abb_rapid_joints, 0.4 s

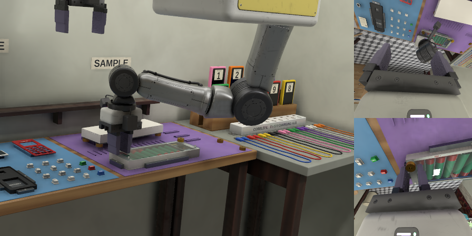R joints 12 10 -50 101 16 -101 57, 342 -26 42, 0 0 -100, -8 -100 0, 22. L joints 75 26 -79 116 80 -100 88, 420 52 333, 0 0 -100, 0 -100 0, 94. Torso joints 487. Base. Camera -563 778 405, 65 -73 -22, -73 -68 9
T_ROB_R: MoveAbsJ [12.1,10.5,-50.2,101.5,16.3,-100.9,57.1], vmax, fine, tool0;
T_ROB_R: g_MoveTo 22.2;
T_ROB_L: MoveAbsJ [74.9,26.2,-79.2,116.5,79.6,-99.5,88.2], vmax, fine, tool0;
T_ROB_L: g_MoveTo 94.0;
Set_torso [487.0];
Set_base [0.0,0.0,0.0];

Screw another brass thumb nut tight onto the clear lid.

T_ROB_R: MoveAbsJ [13.8,9.5,-49.5,99.1,16.9,-100.6,56.2], vmax, fine, tool0;
T_ROB_R: g_MoveTo 0.3;
Set_base [0.1,0.0,0.0];
